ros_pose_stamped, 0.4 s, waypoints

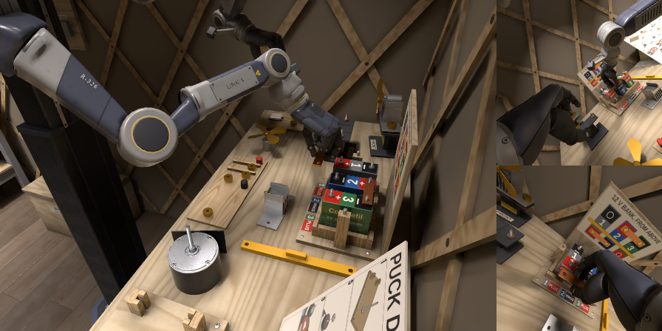R 545 138 142, 2 2 -100, 100 3 2, 15, tips 16 32 124, 24 62 125, 6 62 125, -10 42 56, -22 42 51. L 364 346 260, 48 -21 -85, -78 35 -52, 31, tips 15 -15 125, 15 -78 125, 6 -43 74, -10 -41 66, -22 -39 59. Base. Camera 642 -532 574, -32 75 -57, 93 36 -5
right_pose: {position: {x: 0.5451, y: 0.1378, z: 0.1419}, orientation: {x: -0.696, y: -0.718, z: -0.015, w: 0.001}}
right_gripper: {position: 0.0153}
right_thumb: {thumb_x: 0.0155, thumb_y: 0.0318, thumb_z: 0.1243}
right_index: {index_x: 0.0236, index_y: 0.0624, index_z: 0.1251}
right_middle: {middle_x: 0.0064, middle_y: 0.0619, middle_z: 0.1254}
right_ring: {ring_x: -0.0103, ring_y: 0.0423, ring_z: 0.0560}
right_little: {little_x: -0.0218, little_y: 0.0417, little_z: 0.0507}
left_pose: {position: {x: 0.3640, y: 0.3464, z: 0.2598}, orientation: {x: -0.525, y: 0.807, z: -0.227, w: 0.149}}
left_gripper: {position: 0.0306}
left_thumb: {thumb_x: 0.0152, thumb_y: -0.0151, thumb_z: 0.1246}
left_index: {index_x: 0.0150, index_y: -0.0782, index_z: 0.1255}
left_middle: {middle_x: 0.0061, middle_y: -0.0433, middle_z: 0.0742}
left_ring: {ring_x: -0.0098, ring_y: -0.0406, ring_z: 0.0656}
left_little: {little_x: -0.0216, little_y: -0.0387, little_z: 0.0594}
base: {forward: 0.0000, left: 0.0000, turn_left: 0.000}

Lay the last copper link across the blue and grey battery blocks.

right_pose: {position: {x: 0.5916, y: 0.1280, z: 0.1496}, orientation: {x: -0.693, y: -0.720, z: -0.023, w: 0.000}}
right_gripper: {position: 0.0008}
right_thumb: {thumb_x: 0.0166, thumb_y: 0.0444, thumb_z: 0.1204}
right_index: {index_x: 0.0227, index_y: 0.0565, index_z: 0.1233}
right_middle: {middle_x: 0.0058, middle_y: 0.0554, middle_z: 0.1227}
right_ring: {ring_x: -0.0105, ring_y: 0.0425, ring_z: 0.0558}
right_little: {little_x: -0.0211, little_y: 0.0409, little_z: 0.0511}
left_pose: {position: {x: 0.3639, y: 0.3462, z: 0.2600}, orientation: {x: -0.525, y: 0.807, z: -0.226, w: 0.149}}
left_gripper: {position: 0.0303}
left_thumb: {thumb_x: 0.0151, thumb_y: -0.0146, thumb_z: 0.1246}
left_index: {index_x: 0.0150, index_y: -0.0780, index_z: 0.1255}
left_middle: {middle_x: 0.0061, middle_y: -0.0438, middle_z: 0.0736}
left_ring: {ring_x: -0.0099, ring_y: -0.0407, ring_z: 0.0649}
left_little: {little_x: -0.0213, little_y: -0.0388, little_z: 0.0586}
